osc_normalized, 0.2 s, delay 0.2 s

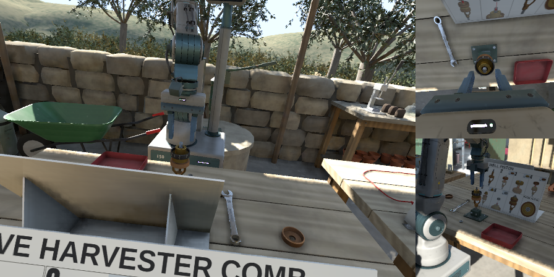R 470 80 207, 0 0 -100, 5 -100 0, 48. Base. Camera 1022 183 442, -92 -5 -39, -10 99 10

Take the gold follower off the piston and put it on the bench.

[0.001, 0.000, -0.026, 0.000, 0.000, 0.000, 0.13, 0.000, 0.000, 0.000]
